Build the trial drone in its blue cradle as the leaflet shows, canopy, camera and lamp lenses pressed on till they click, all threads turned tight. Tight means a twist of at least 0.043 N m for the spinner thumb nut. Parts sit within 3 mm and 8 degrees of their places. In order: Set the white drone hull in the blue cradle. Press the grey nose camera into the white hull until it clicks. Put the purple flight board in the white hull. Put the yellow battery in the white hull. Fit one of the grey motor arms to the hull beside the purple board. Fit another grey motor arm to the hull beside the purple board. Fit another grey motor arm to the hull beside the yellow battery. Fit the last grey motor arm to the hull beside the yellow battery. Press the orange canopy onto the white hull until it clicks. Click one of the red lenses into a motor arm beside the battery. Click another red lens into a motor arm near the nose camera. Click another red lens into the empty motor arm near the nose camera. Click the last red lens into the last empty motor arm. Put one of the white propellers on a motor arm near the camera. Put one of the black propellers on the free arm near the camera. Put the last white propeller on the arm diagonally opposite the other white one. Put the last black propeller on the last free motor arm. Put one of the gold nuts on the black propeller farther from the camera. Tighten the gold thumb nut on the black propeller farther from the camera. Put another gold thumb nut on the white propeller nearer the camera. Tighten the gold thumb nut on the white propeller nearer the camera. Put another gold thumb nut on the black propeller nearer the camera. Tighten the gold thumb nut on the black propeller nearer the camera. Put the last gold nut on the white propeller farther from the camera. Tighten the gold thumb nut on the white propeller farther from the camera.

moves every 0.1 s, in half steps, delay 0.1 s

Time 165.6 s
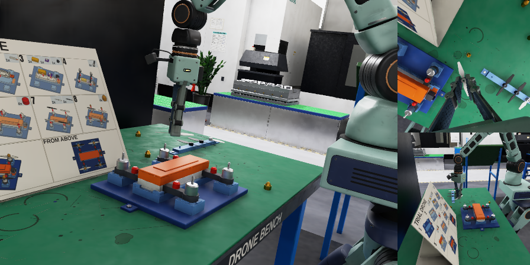C512 R493547479500600502461498592013e553422446

R490478427500434500500
R490480431498440500500
R492484441498448498500
R493492452500458500500
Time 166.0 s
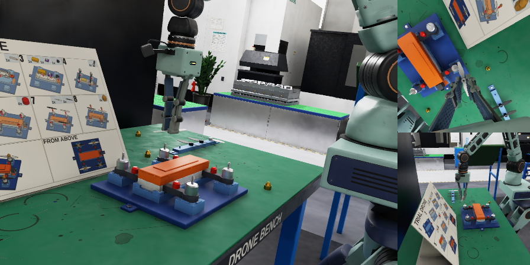C512 R491543464500600501424499565013e557420443

R495504466500470500500
R497514476498480500500
R496520488498490500500e487508494
R500520498
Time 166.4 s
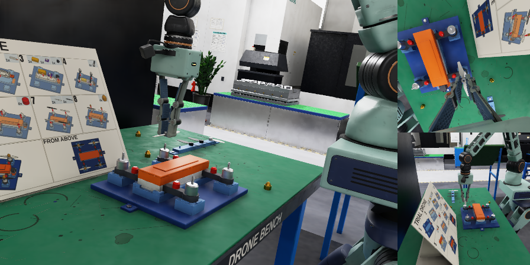C512 R490545459499600501414499551013e556420442

R502512500500500500500
hold
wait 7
R498502500
R498508498
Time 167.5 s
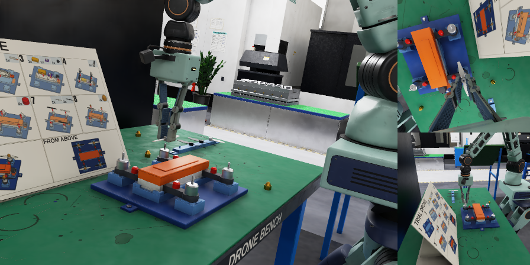C512 R490547459499600501414499551013e555421441

R498510498
R500510500
R500510500
R500510500
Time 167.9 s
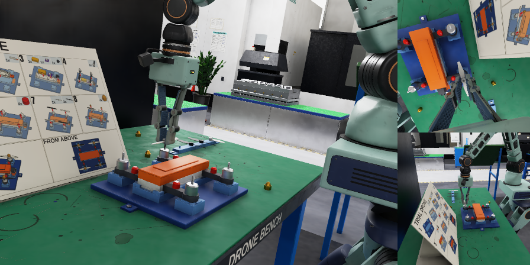C512 R490549459499600501414499551013e554422441

R500510500
R500510500
R500510500
R500510500
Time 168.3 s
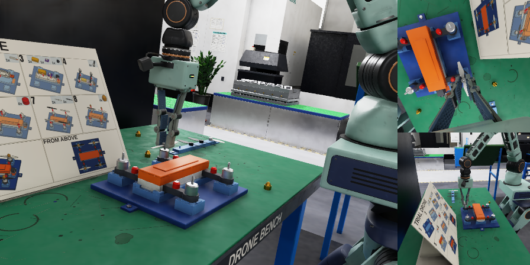C512 R490551459499600501414499551013e553422442

R500508500
hold
R500500500
hold
hold
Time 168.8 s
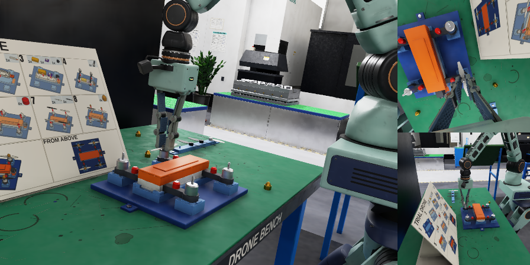C512 R490552459499600501414499551013e552423442

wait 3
R500500500500500498510
R500500500500500498508
R500500500500500500500
R500500500
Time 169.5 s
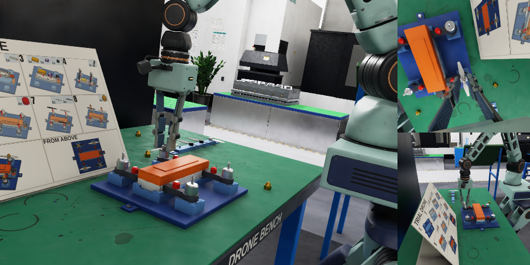C512 R490552459500600501414500551021e552423442

R500494500
R500478500
R501468506500504500500
R506470517500510500500
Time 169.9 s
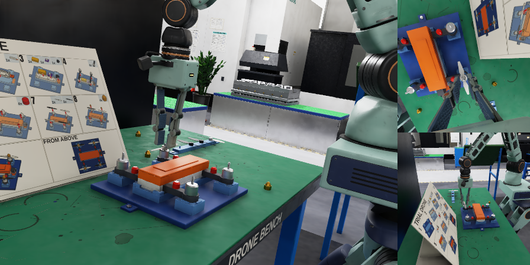C512 R490548459500600501415499552021e554421442

R511480537500522500505
R519494566500538500500
R527504589498552500500
R533510604498562500500
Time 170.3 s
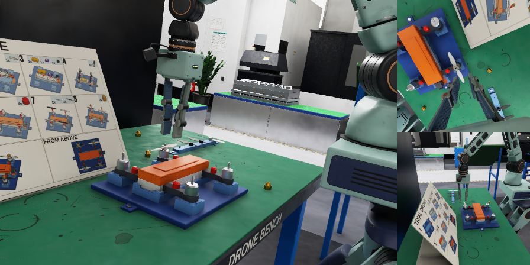C512 R494546473500600500432499573026e556420445

R536512610500564500500
R536512612500566498500
R534512612500566500500
R534512614500566500500e478522533
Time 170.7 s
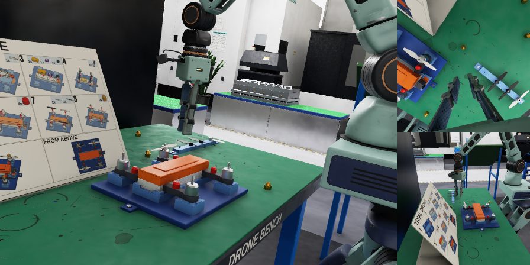C512 R502549497500600499476500597026e554423454

R534512612500566500500
R534512612502566500500
R535512608502564500500
R529514593500556500500
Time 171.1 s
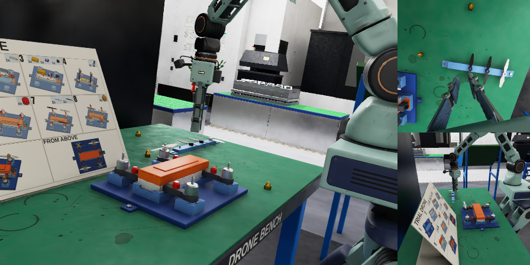C512 R510551522500600499526501597026e549429463

R525516577500546500500
R518520558502534500500
R511522535502520500500
R504522516
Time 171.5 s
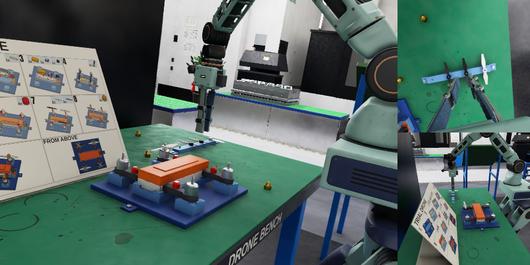C512 R514556535500600499551501586026e545435471

R501518504502502500500
hold
R500502500500500500500
hold
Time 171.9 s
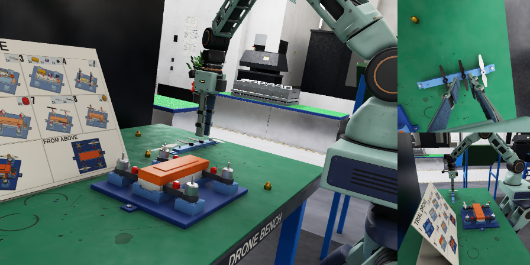C512 R514558536500600500552500585026e545436472

hold
hold
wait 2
R498516500502502500500
R498532500
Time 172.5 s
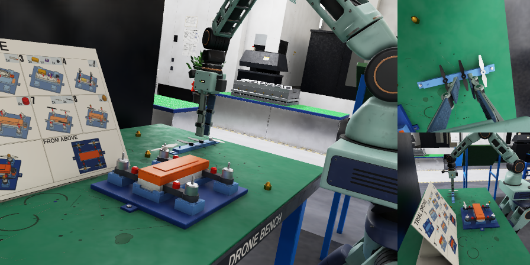C512 R514559536500600500553500585026e544437472

R498530498502502500500
R500518500
hold
hold
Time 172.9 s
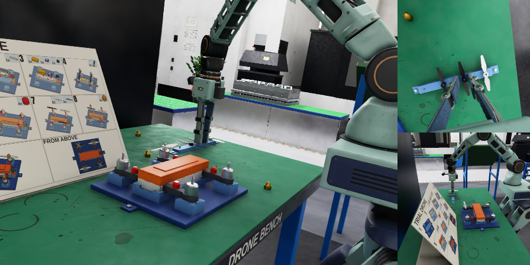C512 R514564535500600501553499585026e543439473

hold
R500500500500500500482
hold
hold
R500500500
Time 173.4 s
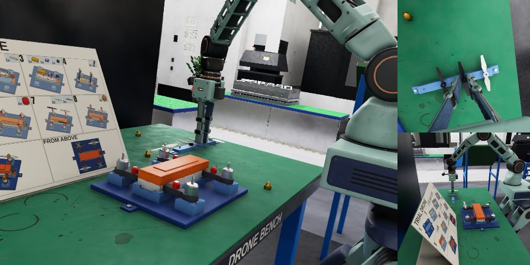C512 R514564536500600501553499584013e543439473

hold
R500500500500500500495
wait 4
R500484500
R501468494500496500500
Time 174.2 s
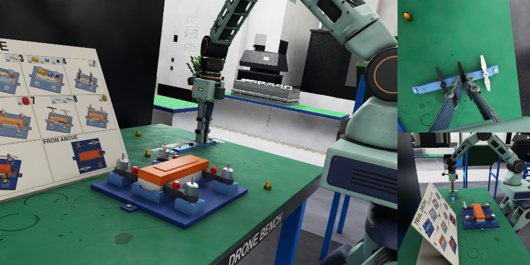C512 R514563536500600501553499585013e543438473

R504464473500488500500
R505470449500478500500e519464463
R509472420500462500500e527454450
R514476395498450498500
